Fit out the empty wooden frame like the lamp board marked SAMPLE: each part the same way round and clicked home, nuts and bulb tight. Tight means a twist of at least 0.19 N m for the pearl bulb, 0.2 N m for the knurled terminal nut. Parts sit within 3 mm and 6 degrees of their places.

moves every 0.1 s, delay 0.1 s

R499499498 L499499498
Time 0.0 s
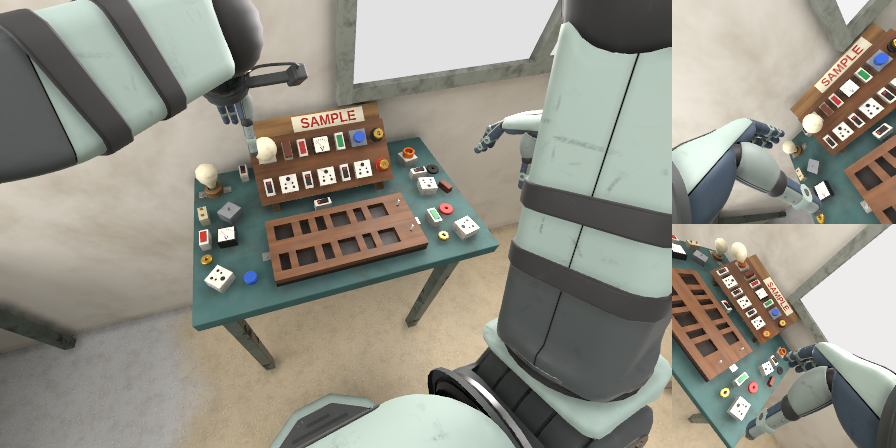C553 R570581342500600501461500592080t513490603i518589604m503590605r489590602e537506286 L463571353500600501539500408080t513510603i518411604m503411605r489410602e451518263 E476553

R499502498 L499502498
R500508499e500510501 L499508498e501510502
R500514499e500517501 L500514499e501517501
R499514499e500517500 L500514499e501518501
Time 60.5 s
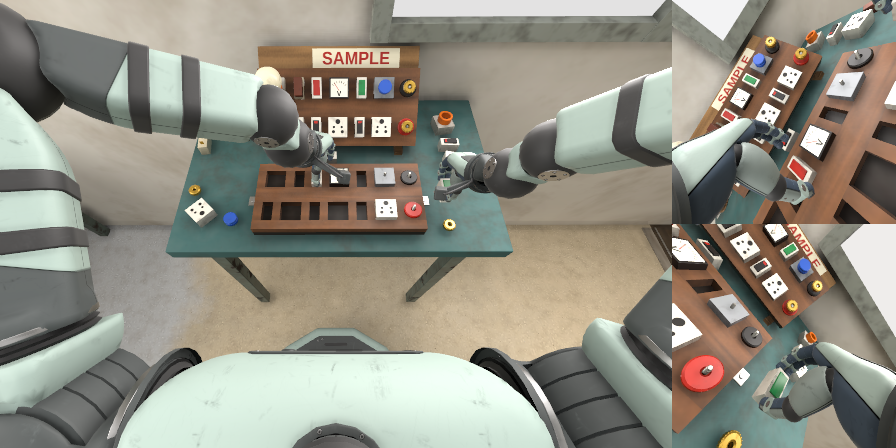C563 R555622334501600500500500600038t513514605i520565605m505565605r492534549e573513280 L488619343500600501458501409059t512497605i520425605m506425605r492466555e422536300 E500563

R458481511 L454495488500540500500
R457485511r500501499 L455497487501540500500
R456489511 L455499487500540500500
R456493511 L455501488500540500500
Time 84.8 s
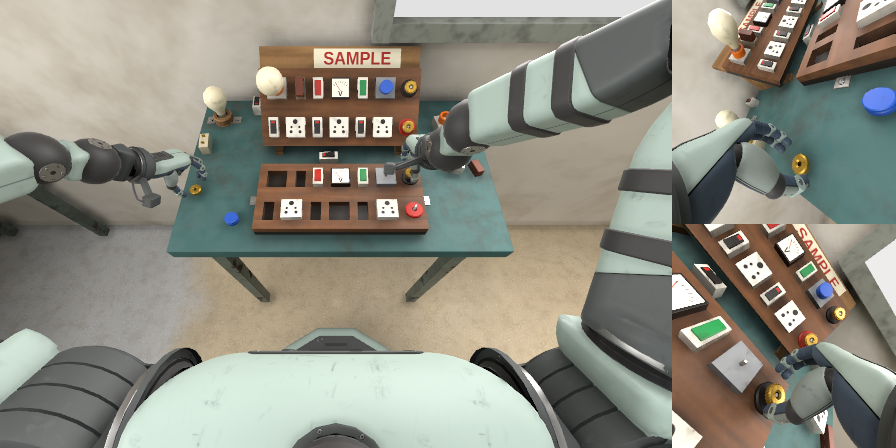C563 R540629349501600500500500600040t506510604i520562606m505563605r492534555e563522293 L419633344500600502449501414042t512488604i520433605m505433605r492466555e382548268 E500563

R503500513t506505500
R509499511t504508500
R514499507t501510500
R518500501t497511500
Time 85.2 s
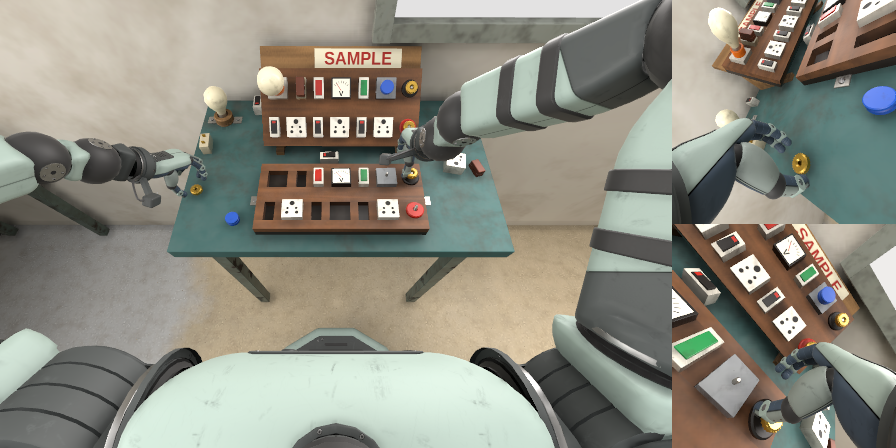C563 R539629354501600500500500600043t517507605i520562606m505563605r492534555e563524294 L419633344500600502449501414042t512488604i520433605m505433605r492466555e382548268 E500563

R518500495t493509499
R517501489t489506499
R511502483t487499500
R504503481t487492501
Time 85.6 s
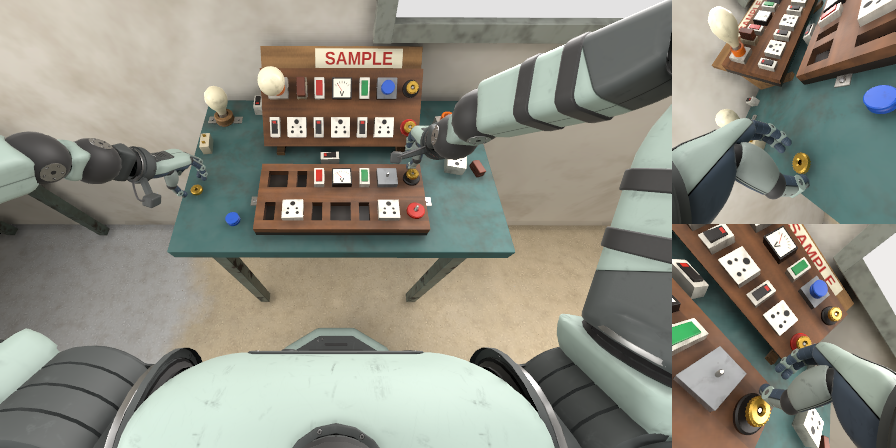C563 R545628353501600501501499600023t521527603i520562606m505563605r492534555e567523292 L420633344500600501449501414042t512488604i520433605m505433605r492466555e382547267 E500563

R495503483t491486502
R488502487t496483503
R490501492t501485502
Rt505489501
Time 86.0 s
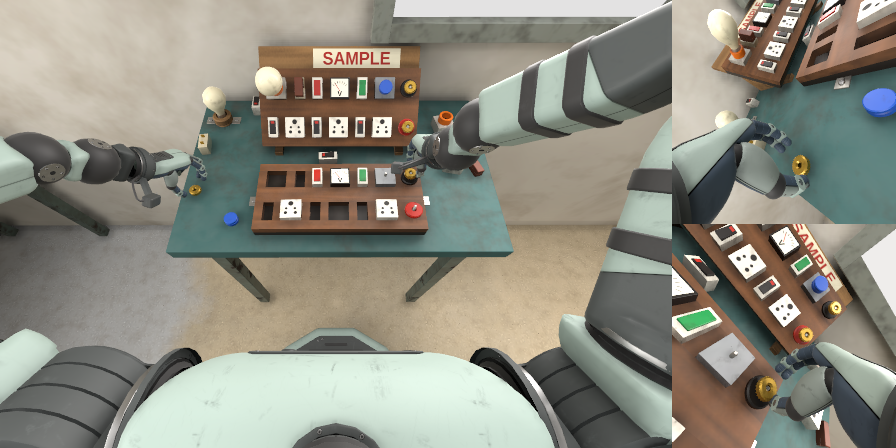C563 R543629348502600500501500600030t504520603i520562606m505563605r492534555e565522292 L419633344500600502449501414042t512488604i520433605m505433605r492466555e381548268 E500563

Rt506495501
Rt505502500
Rt504505500
R501499494t502506500
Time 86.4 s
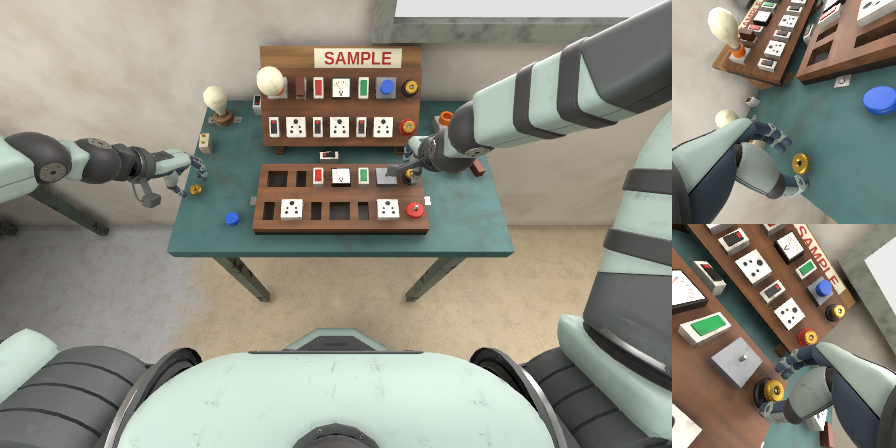C563 R542629348501600500500500600038t511511605i520562606m505563605r492534555e565522292 L419633344500600502449501414042t512488604i520433605m505433605r492466555e382548268 E500563

R500499491500497500500
R500499493500485500500t501502500
R501500496500473500500
R502500499500467500500
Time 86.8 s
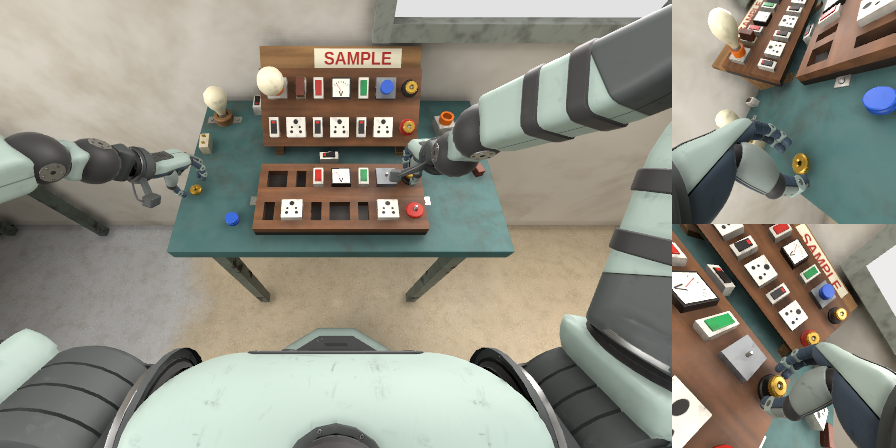C563 R542629346502600500491500600034t512516605i520562606m505563605r492534555e568521291 L419633344500600502449501414042t512488604i520433605m505433605r492466555e382548268 E500563

R502500500500467500500
R501500499500479500500
R500499498500492500500
R500499499
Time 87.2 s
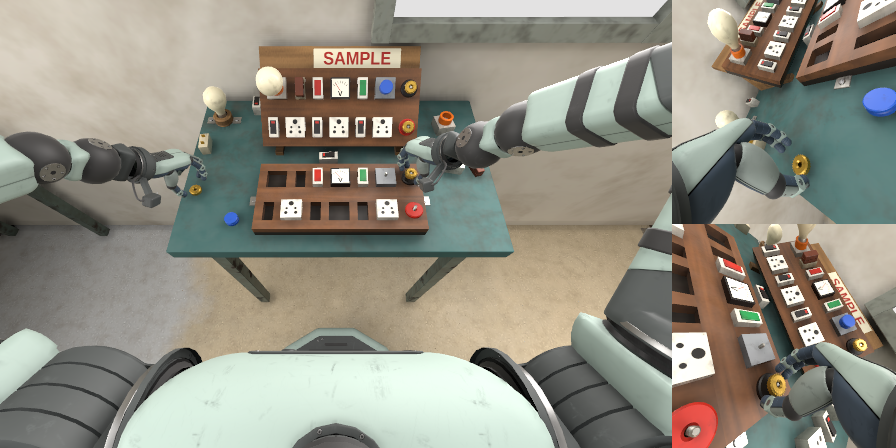C563 R541629345501600500451501587034t513516604i520562606m505563605r492534555e578524289 L419633344500600502449501414042t512488604i520433605m505433605r492466555e381548268 E500563

hold
Rt500501500i500497500m500499500
R501499499t500505500i500494500m500495500
Ri500494499
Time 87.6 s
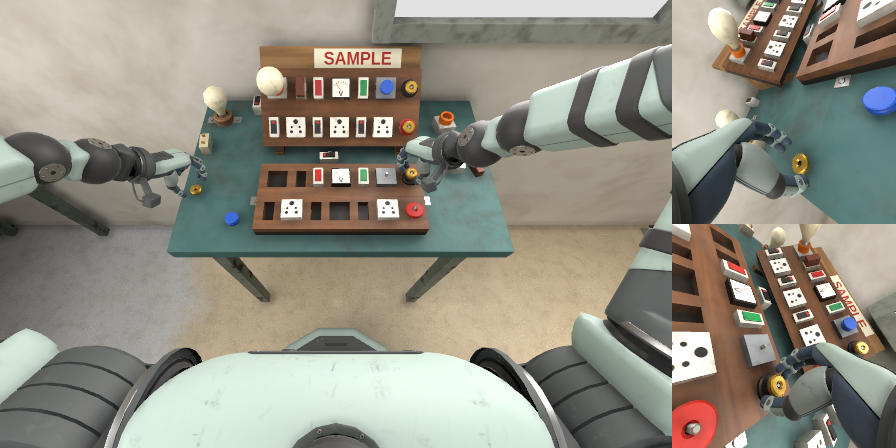C563 R542629345502600500450501587033t513516604i520562606m505563605r492534555e579524289 L419633344500600502449501414042t512488604i520433605m505433605r492466555e382548268 E500563

Rt500505500i500493499m500495500
Rt500504500i500494500m500495500
R501500499t500504500m500495500
R501500499500503500500t500499500i500501500m500495500
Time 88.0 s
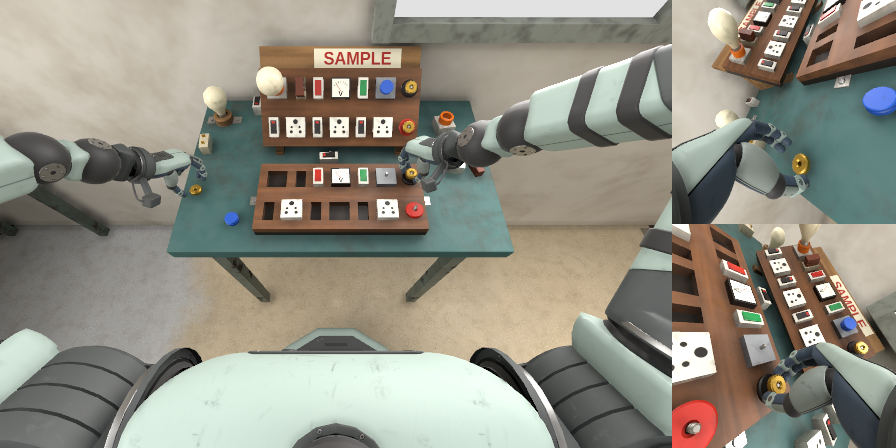C563 R542629345502600500450501587021t513521605i520554605m505556605r492534555e578524289 L419633344500600502449501414042t512488604i520433605m505433605r492466555e382548268 E500563

R501500499500518500500t500505499i500497499m500498499e491498503
R500500499500534500500t501515495i499492497m500494497r500500499
R500500499500542500500t502519494i499490497m499492496r500500497
R500500499500544500500
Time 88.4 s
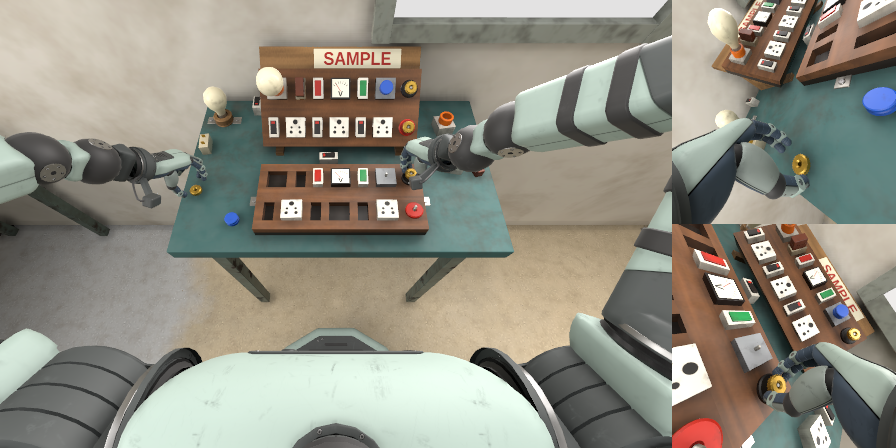C563 R541629345501600500474501597018t512523604i520553605m506555605r492534555e573523290 L419633344500600502449501414042t512488604i520433605m505433605r492466555e381548268 E500563

R501500499501544500500i498491497m499491496
R501499500501544500500t503519494i498490497m500489496r500500498
R501499500500545500500t503521492i498489496m500488495r500500498
R501499499500545500500t503524491i498488496r500500498
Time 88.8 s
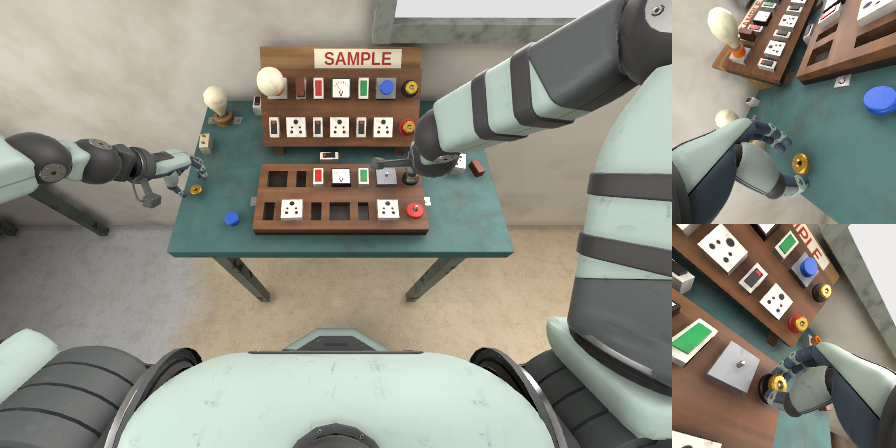C563 R542629346502600500537499593017t512524604i520552605m505555605r492534552e553522294 L419633344500600502449501414042t512488604i520433605m505433605r492466555e382548268 E500563

R501499499500545500500r500500498
R502499499500545500500m499488495r500500498
R502499499501544500500r500501498
R501500499501541500500
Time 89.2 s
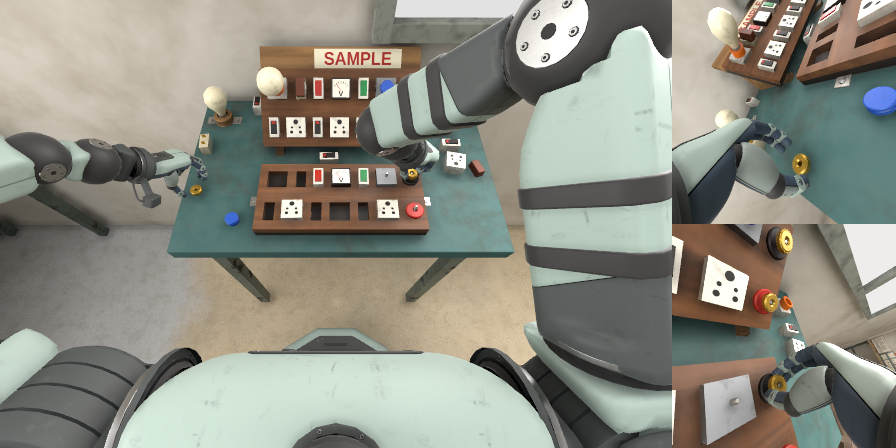C563 R542629346502600500590499544016t512524604i520552605m505555605r492534549e538531298 L419633344500600502449501414042t512488604i520433605m505433605r492466555e382548267 E500563

R501499498500526501500
hold
R501499498500501500500t503523491i498487495r500501499
hold
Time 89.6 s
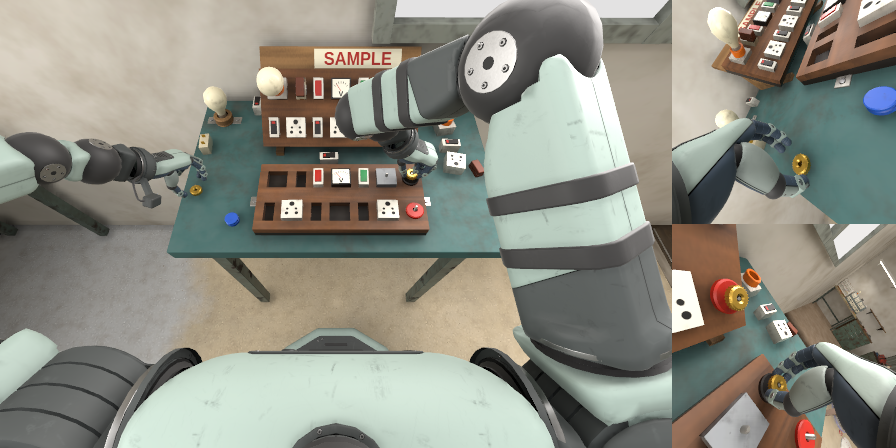C563 R542629346501600500599499513016t513525604i520552605m504555605r492535548e536535300 L419633344500600502449501414042t512488604i520433605m505433605r492466555e382548267 E500563

Rt502517494i499490497m500490496
Rt500506499i500497499m500497499
Rt500499500i500501500m500501500r500499501
R500498499
R501497499t500499500i499500500
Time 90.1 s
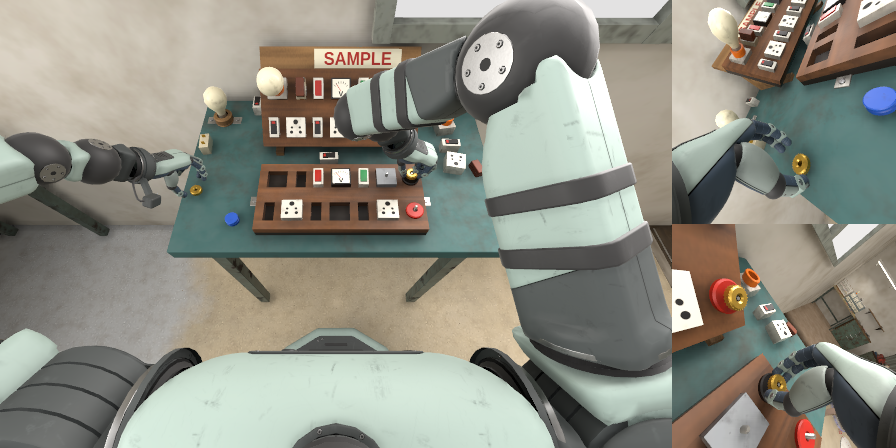C563 R542629346502600500599498513018t513523604i520554605m504556605r492535547e535535300 L419633344500600502449501414042t512488604i520433605m505433605r492466555e382548267 E500563

R501497499i499500500m500500499
Rt500497500i500502500m500502500
Rt500494500i500508500m500507500r500500502
R501499499t500494500i500509499m501507500r500499505
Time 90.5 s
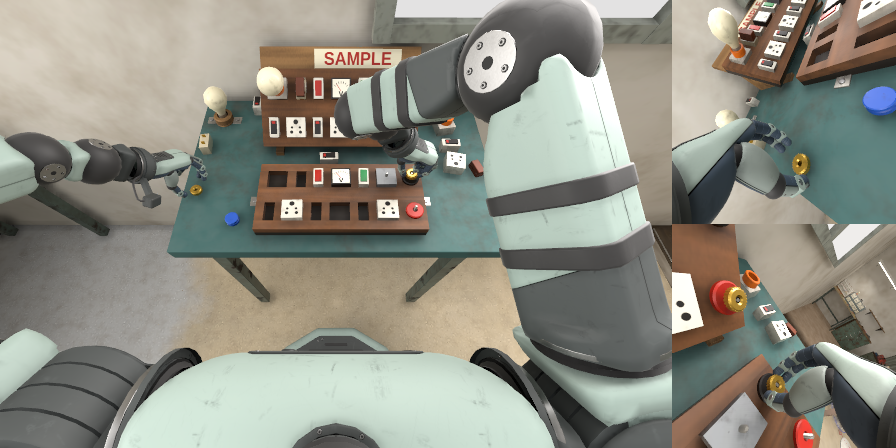C563 R542628346501600500599499514022t513522604i519555606m504557605r492535548e536535300 L419633344500600502449501414042t512488604i520433605m505433605r492466555e382548268 E500563

R501499499i500506499m501504500
Ri500502500m501500500r500500505
R501500499500496500500r500500503
R501501498500478500500i500499500
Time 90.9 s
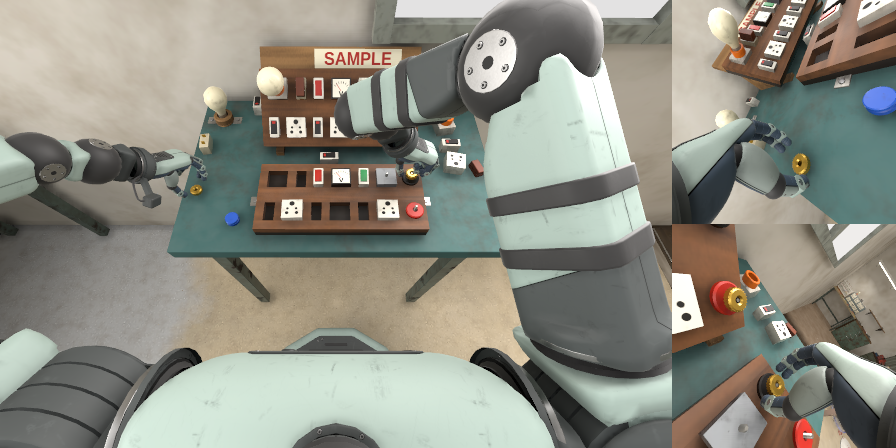C563 R542628346501600500599499514034t513516604i520563605m505563605r492534553e536534300 L419633344500600502449501414042t512488604i520433605m505433605r492466555e382548268 E500563

R501502498500459500500r500500501
R501501497500450500500
R501501497500447501500
R501500498500447501500
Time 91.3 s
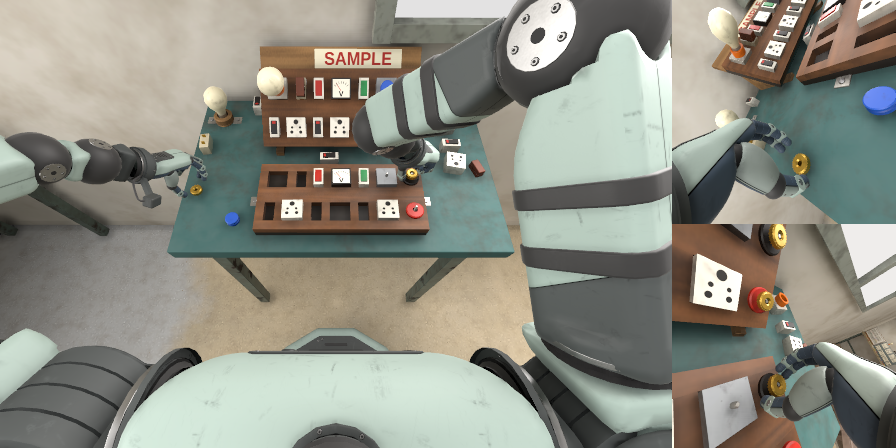C563 R542629346502600500580498560033t513516604i520562605m505562605r492534555e541527296 L419633344500600502449501414042t512488604i520433605m505433605r492466555e382548268 E500563

R501500499500448500500
R501499500500450500500e555495493
R501499499500451500500e551498492
R501499499501451501500e544502492
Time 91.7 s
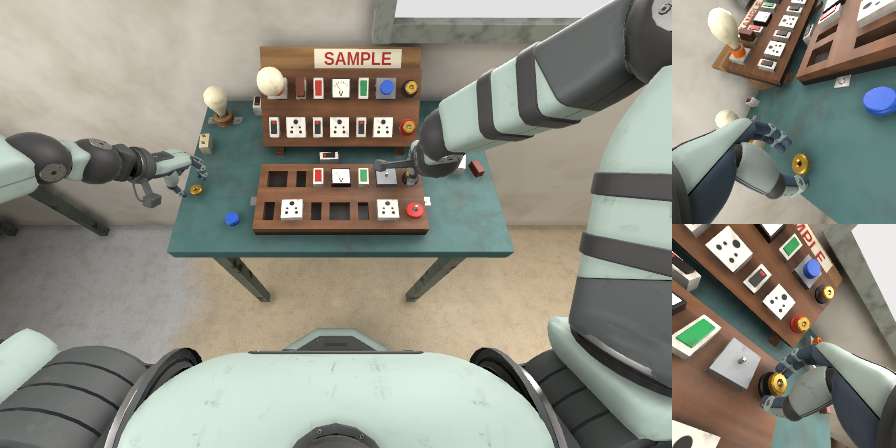C563 R542629345502600499516500599033t513516604i520562605m505562605r492534555e560521292 L419633344500600502449501414042t512488604i520433605m505433605r492466555e382548268 E500563

R501499499501452501500
R501499500501464500500
R501499500500482500500
hold
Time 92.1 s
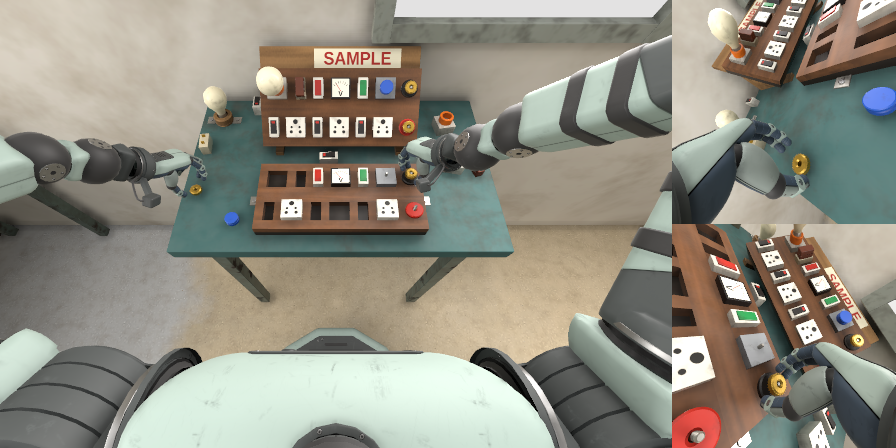C563 R542629345501600501454500589033t513516604i520562605m505562605r492534555e575523290 L419633344500600502449501414042t512488604i520433605m505433605r492466555e381548268 E500563

hold
Ri500501500
Rt500504500i500497500m500496500
Rt500505500i500496500m500495500
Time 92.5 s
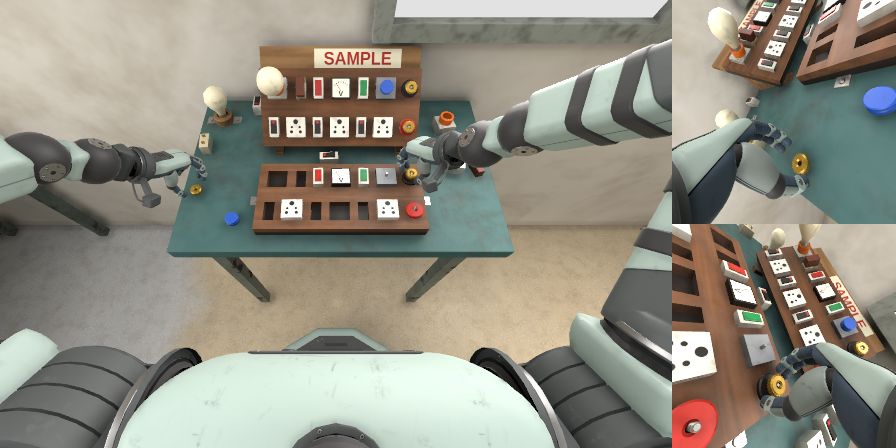C563 R542629345501600500450501587034t513516604i520562605m505562605r492534555e576523289 L419633344500600502449501414042t512488604i520433605m505433605r492466555e382548268 E500563

Rm500495500
Rt500504500i500496500m500495500
Rt500504500i500496500m500495500
R501500500500503500500i500496500m500495500
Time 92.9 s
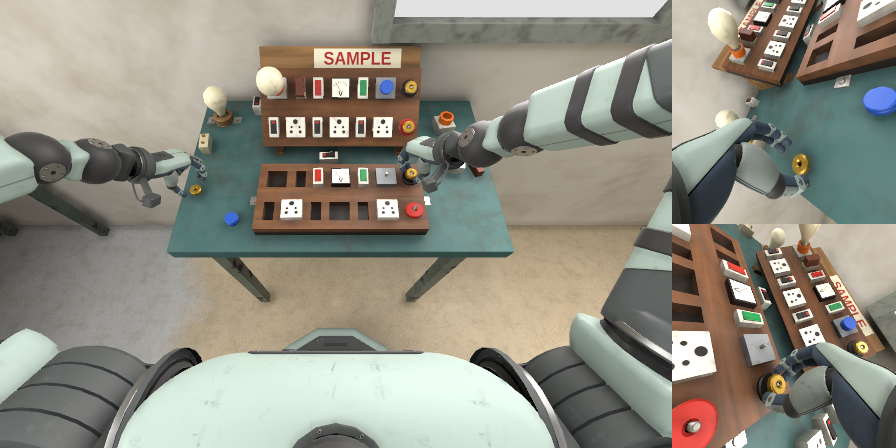C563 R542629345501600500450501587024t513521604i520558605m505557605r492534555e576523289 L419633344500600502449501414042t512488604i520433605m505433605r492466555e382548268 E500563

R500500499500519500500t500499500i500496500m500500499
R499500499500537500500i500496500m500501499
R499499499500546500500t501506499i500499500m500496499
R500499499500547500500t501515496i499495498m499491497r500500498
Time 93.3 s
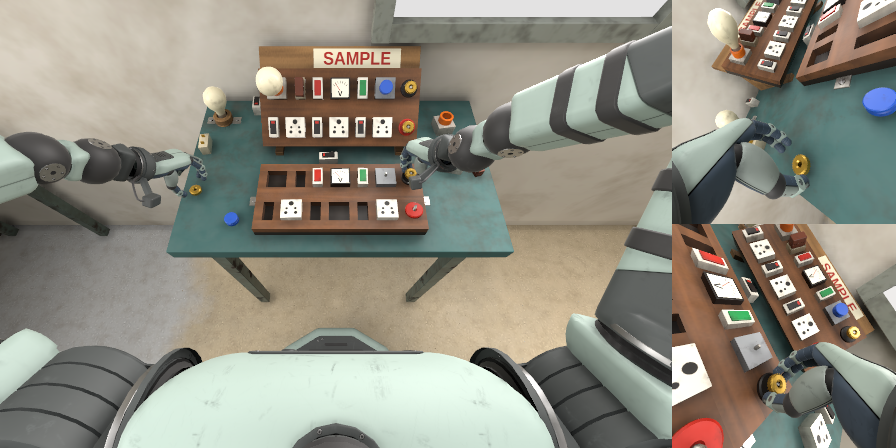C563 R542629345501600499476501597022t513521605i520554605m505556605r492534555e569521290 L419633344500600502449501414042t512488604i520433605m505433605r492466555e381548268 E500563

R501499500500547500500t502520494i499493497m499488496
R501499500501548500500r500500497
R502499500501548500500t501516495
R502499499500548500500r500500498
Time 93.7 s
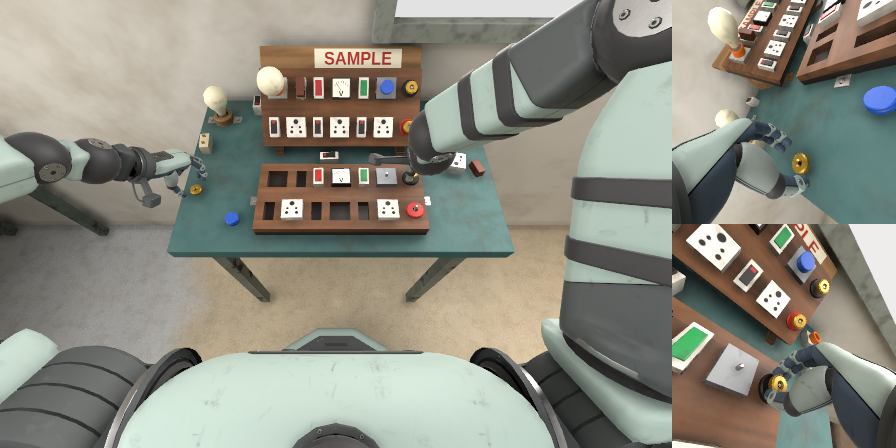C563 R542629346501600500543500590017t513524604i520553604m505555605r492534553e548521293 L419633344500600502449501414042t512488604i520433605m505433605r492466555e382548268 E500563

R502499499500548500500r500500498
R502499499500548500500r500500498
R502499499500547500500r500500498
R502499498500544500500i499495499r500500498
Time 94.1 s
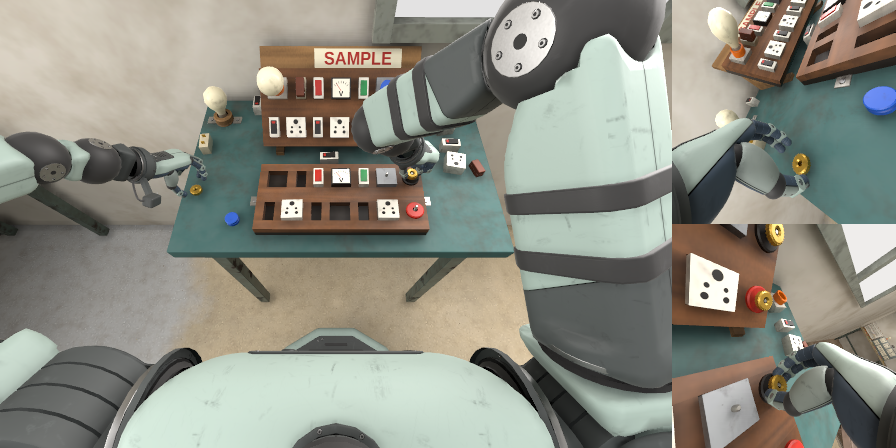C563 R542629346501600500591499541017t513524604i520553604m505555606r492534551e536529297 L419633344500600502449501414042t512488604i520433605m505433605r492466555e382547267 E500563

R501499498500528500500r500501498
R501499498500510500500
Rt503517495i499494498m500487495r500501499
Rt503519493i499493497m500486494r500501499
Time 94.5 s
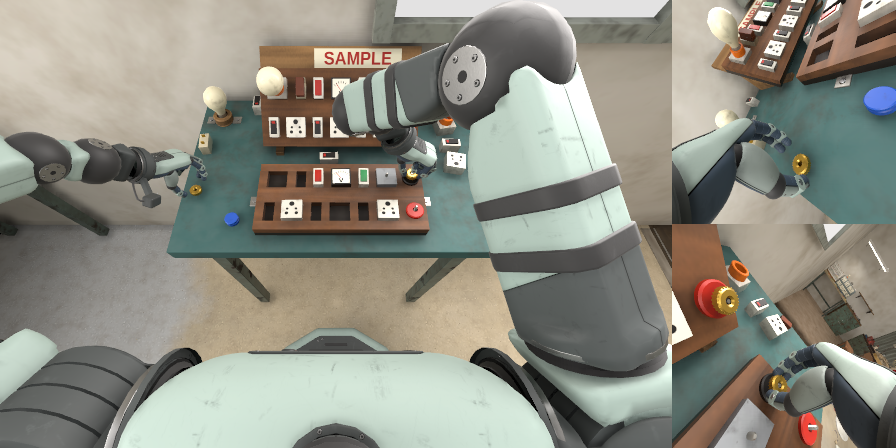C563 R542629346501600500600499499017t511525604i520552605m505556606r492535548e532536299 L419633344500600502449501414042t512488604i520433605m505433605r492466555e382547267 E500563

Rt502516495i499494498m500489496
Rt501505499i500498500m499496499
R501498498t500499500i500501500m499500500r500499501
R501497498m499501500
Rt500499500i499501500
